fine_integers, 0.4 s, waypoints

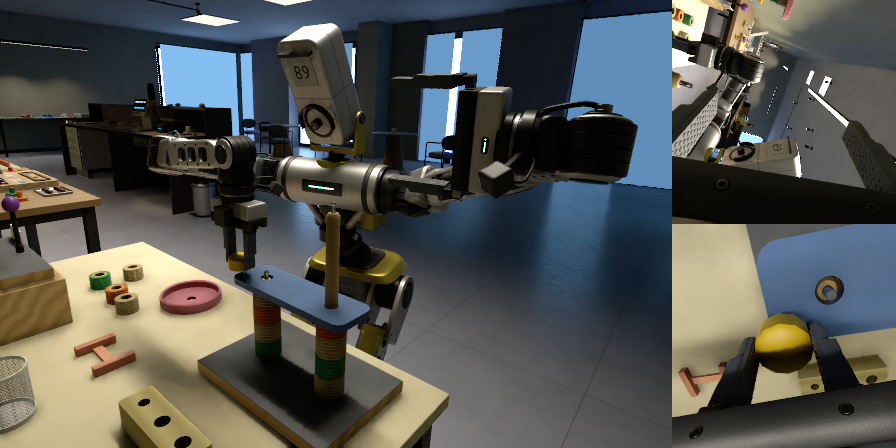R 403 -6 234, 0 0 -100, 14 99 -1, 45. L 480 343 499, -1 -100 2, 14 2 99, 110. Base. Camera 972 534 533, -83 -47 -28, -50 87 2
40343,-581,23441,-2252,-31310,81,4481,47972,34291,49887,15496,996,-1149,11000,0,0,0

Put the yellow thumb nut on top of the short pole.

41892,4082,23901,-312,-31405,36,3483,47948,34280,49915,15490,989,-1151,11000,-3,1,-3
